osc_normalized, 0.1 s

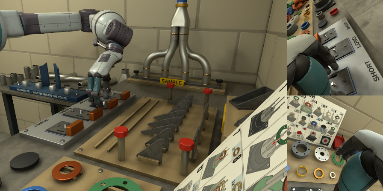R 672 -297 322, 0 0 -100, 93 -36 0, 119, tips 21 -14 152, 30 130 154, 6 130 155. L 645 238 34, -1 0 -100, -12 99 0, 52, tips 21 -21 153, 30 -93 154, 6 -93 154. Base. Camera 1069 -352 295, -38 87 -33, 91 40 2

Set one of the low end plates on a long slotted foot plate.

[0.000, 0.000, 0.000, 0.000, 0.000, 0.000, -1.00, 0.000, 0.000, 0.000, 0.000, 0.000, 0.000, 0.000, 0.000, 0.000, 0.001, 0.000, 0.035, 0.000, 0.000, 0.000, 0.14, 0.000, 0.000, 0.000, 0.000, 0.000, 0.000, 0.000, 0.000, 0.000, 0.000, 0.000, 0.000]
